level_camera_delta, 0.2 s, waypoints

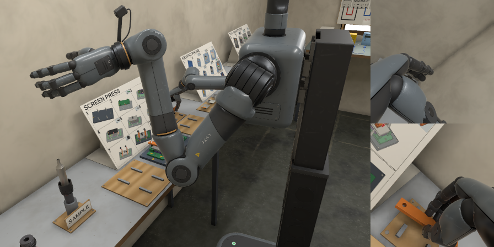R -84 686 1420, 0 100 0, -92 0 39, 13, tips 17 32 123, 25 61 125, 6 61 124, -13 40 61. L -302 199 645, -94 17 31, 28 -16 95, 96, tips 17 13 122, 29 -106 123, 6 -107 125, -18 -107 121. Base. Camera 1545, -1 48 88, 100 3 0

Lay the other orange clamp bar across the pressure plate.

R538483465500469500487t502519493i499490496m500491496r500500498 L501500500 B500500500
